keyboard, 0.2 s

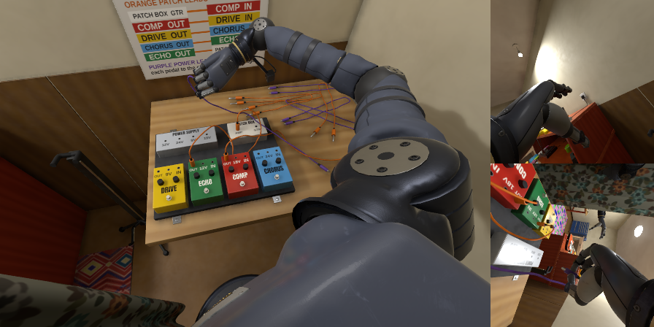R -134 381 518, -80 56 21, -28 -3 -96, 0, tips 19 35 106, 19 55 108, 7 45 63, -10 43 55, -22 42 50. L -528 306 83, -58 50 64, 34 87 -37, 96, tips 15 12 123, 21 -106 124, 4 -106 125, -13 -107 122, -28 -104 102. Base. Head -42 55. Camera 605, 0 82 57, 100 0 0

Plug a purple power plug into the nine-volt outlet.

R> a24 f26 s10 i1 q7 j4
